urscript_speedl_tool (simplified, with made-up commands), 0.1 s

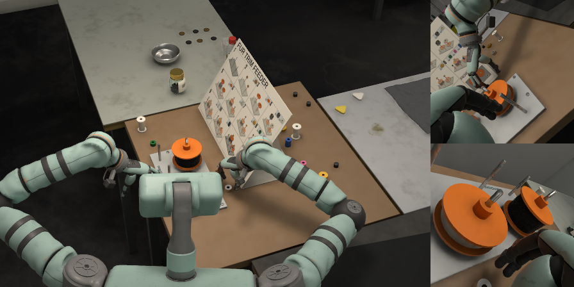R 41 1392 1326, -1 100 0, -72 0 69, 43, tips 13 11 105, 18 67 106, 3 67 106. L -200 1296 1209, 0 100 0, -91 0 -41, 81, tips 13 11 103, 18 -89 104, 4 -89 106. Base. Camera 1428, 0 68 73, 100 0 0

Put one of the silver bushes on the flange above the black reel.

right: speedl(in_tool([0.001, 0.002, 0.049, 0.00, 0.00, 0.00]), a=5)
right: rq_move(162)
right: set_thumb([-0.001, 0.060, 0.000])
right: set_index([0.000, -0.061, 0.000])
right: set_middle([0.005, -0.060, 0.000])
left: speedl(in_tool([0.000, 0.000, 0.000, 0.00, 0.00, 0.00]), a=5)
left: rq_move(0)
left: set_thumb([0.000, 0.000, 0.000])
left: set_index([0.000, 0.000, 0.000])
left: set_middle([0.000, 0.000, 0.000])
set_base([0.000, 0.000, 0.00])
